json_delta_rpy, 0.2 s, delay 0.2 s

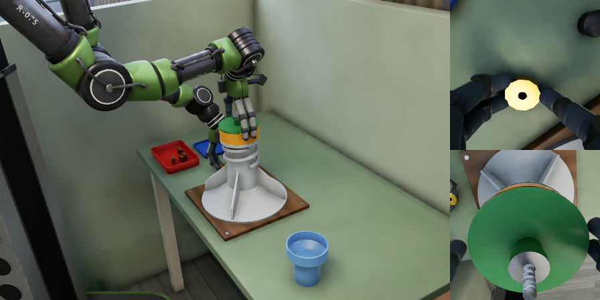R 488 165 248, 0 0 -100, 45 -89 0, 118, tips 0 -68 145, 12 68 147, -12 68 147. L 417 348 16, 0 0 -100, 95 -31 0, 26, tips 0 22 145, 12 -21 146, -12 -22 146. Base. Camera 580 -921 759, -11 87 -47, 99 8 -8

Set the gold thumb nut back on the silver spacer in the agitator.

{"right": {"position": {"x": 0.2, "y": -0.5, "z": 10.7}}, "left": {"position": {"x": 0.3, "y": -1.0, "z": 10.5}, "grip": 0.08, "index": {"index_x": 0.0, "index_y": 1.6, "index_z": -0.2}}}
